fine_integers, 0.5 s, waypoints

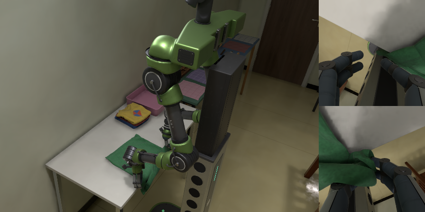R 184 -219 34, -28 -14 -95, -24 -95 21, 0, tips 0 -4 146, 12 5 148, -12 4 146. L 185 171 40, -27 14 -95, 31 -92 -22, 30, tips 0 24 145, 12 -23 146, -12 -23 147. Base. Camera -393 1144 1328, 38 -74 -55, -86 -50 8
18415,-21866,3405,29082,-4037,-3856,0,0,-434,14603,1152,500,14800,-1152,428,14650,18538,17071,3963,-28885,-5127,3640,3037,0,2441,14518,1152,-2330,14640,-1151,-2281,14669,0,0,0

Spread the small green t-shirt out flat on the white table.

18407,-21871,3407,29083,-4041,-3859,0,0,2060,13129,1152,-1629,13624,-1151,-1393,13622,21841,16685,8319,-29409,-4996,2701,3036,0,2493,14561,1152,-2396,14710,-1152,-2265,14673,-5,-1,0
